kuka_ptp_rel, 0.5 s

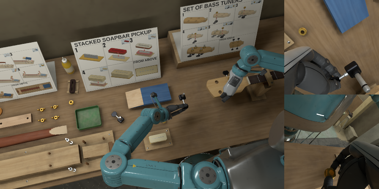R joints 84 21 -78 92 113 -82 -65, 384 -10 201, 1 1 -100, -68 73 0, 8, tips 18 30 107, 18 62 108, 6 44 69. L joints 85 77 -107 121 116 -33 121, 386 177 148, 20 -98 -10, 3 -10 100, 0, tips 15 -39 124, 25 -54 126, 6 -55 125. Torso joints 358. Base. Camera 56 447 1273, 36 -7 -93, -20 -98 0

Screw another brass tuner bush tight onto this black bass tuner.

R: PTP_REL {A1 1.69, A2 -2.62, A3 -2.53, A4 -13.82, A5 1.89, A6 -19.39, A7 -33.14}
R: GRIP(0.0)
L: PTP_REL {A1 -5.14, A2 -19.54, A3 -5.89, A4 -0.10, A5 -39.60, A6 14.18, A7 41.56}
L: SET_thumb({thumb_x 1.4, thumb_y 0.3, thumb_z 0.0})
SET_torso({t1 -2.0})
